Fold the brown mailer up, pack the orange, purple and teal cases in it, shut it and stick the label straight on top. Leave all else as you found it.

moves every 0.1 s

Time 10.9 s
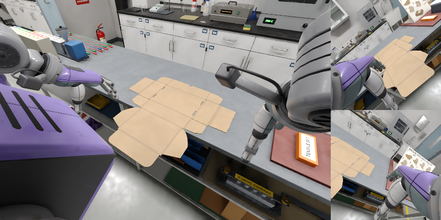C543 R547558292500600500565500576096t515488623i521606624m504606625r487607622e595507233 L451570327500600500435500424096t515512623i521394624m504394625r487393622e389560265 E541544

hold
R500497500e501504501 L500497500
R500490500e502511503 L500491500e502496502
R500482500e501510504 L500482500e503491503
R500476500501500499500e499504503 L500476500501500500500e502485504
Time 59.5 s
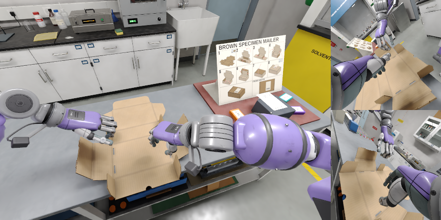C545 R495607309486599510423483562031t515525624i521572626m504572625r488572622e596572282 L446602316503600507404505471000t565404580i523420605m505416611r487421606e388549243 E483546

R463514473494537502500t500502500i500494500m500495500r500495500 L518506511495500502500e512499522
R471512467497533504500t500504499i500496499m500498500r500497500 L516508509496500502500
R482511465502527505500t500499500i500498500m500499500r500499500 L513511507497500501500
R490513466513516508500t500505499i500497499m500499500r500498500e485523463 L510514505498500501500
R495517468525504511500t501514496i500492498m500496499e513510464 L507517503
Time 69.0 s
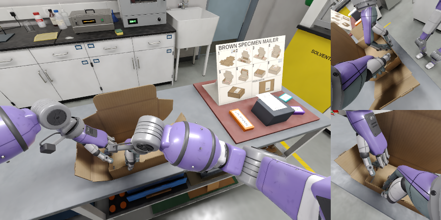C545 R470623302484590460464532588000t516540623i522552624m504554623r488554621e559589286 L438621309469594490410467470000t564405580i523419605m505415612r486422605e392549250 E483546

R501503499t500510497i499497499m500499500r500499500 L499509490
R501499499t500499500i500501500m500501500r500501500 L498508495499500501500m500501499r501499501
R506486499t500499500i500501500 L498506499m500502499
R512472500t500501500i500499500 Lm500502499
R517467503501498501500t500500499i500499499m500500499e513487512 Lm500502499r500499501
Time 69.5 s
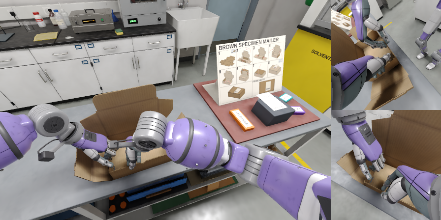C545 R473617302484590460465533588002t516538623i522554624m504556624r488556621e561588287 L438622306469595490411468469000t564405580i523421604m505415612r487422605e391549247 E483546

R521472506503494501500t500496500i500503500m500503500r500504500 Lr500499501
R527482513507485503500t499489501i500512501m500511501r500509500 Li501498502
R533489520511477505500t499484501i500518501m500516501r500514500
R537496523512473506500t499483501i499518501m500516501r500517500
R538497524513472507500m500511501r500512500
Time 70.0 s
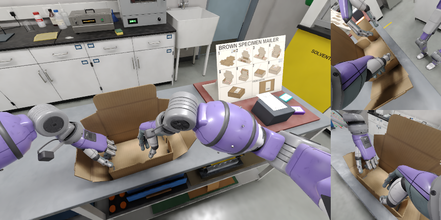C545 R488607309489595470438517576031t515524624i522570625m504571624r488569621e580578289 L438622306469595490411468468000t564405580i523421605m505416611r487422606e391549247 E483546

R540498526514471507500t500493501r500508500 Lr499498501
R539498525513472507500i500502500 Li501498501
R541498526514471507500i500501500 Li501497501
R540498525514472507500i500501500
R539498525513472506500
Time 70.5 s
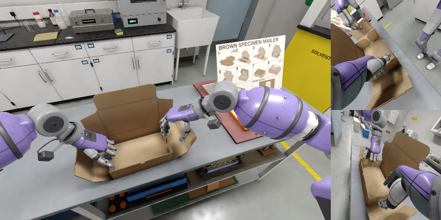C545 R510606324487599489407492535043t515517625i521576625m504576625r488577621e601563283 L438621306469595490411468468000t564405580i523420605m505416611r487422606e391549247 E483546

R540498526514471506500
R540498526514471507500
R541498526514471507500
R540498525514471507500
R537498524513473506500 Li501498502
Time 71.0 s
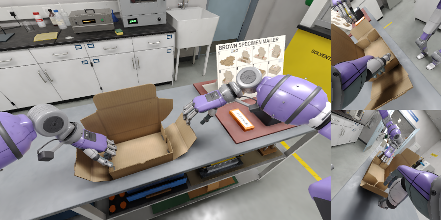C545 R531604338476597505405477480044t515517625i521576625m504576625r488577621e604560282 L438621306469595490411468468000t564405580i523419605m505416611r487422606e391549247 E483546

R522499514508483504500
R507500505
hold
hold
hold
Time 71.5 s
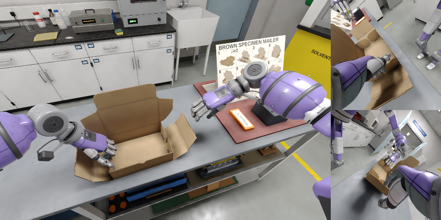C545 R537604342471595508410476464044t515517625i521576625m504576625r488577621e602561285 L438621307469595490411468468000t564405580i523419605m505416611r487422606e391549247 E483546

hold
R498517499500500501500 Li501499501r499499501
R497533499499499503500
R497540499498499504500
R495537499499500504500 Li501498500
